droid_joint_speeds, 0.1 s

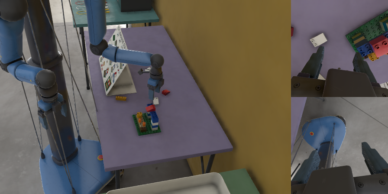R joints 6 -32 143 0 -111 -6, 229 -231 1024, 0 0 -100, 0 -100 0, 94. L joints 23 -8 100 0 -92 -14, 364 336 885, 0 0 -100, 16 -99 0, 65. Torso joints 833. Base. Camera 1092 -748 1969, -45 62 -65, 79 62 4

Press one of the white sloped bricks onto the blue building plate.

[0.00, 0.00, 0.00, 0.00, 0.00, 0.00, 0.00, 0.40, 0.04, -0.49, -0.04, 0.46, 0.85, 0.31, 0.000, 0.000, 0.000, 0.00]
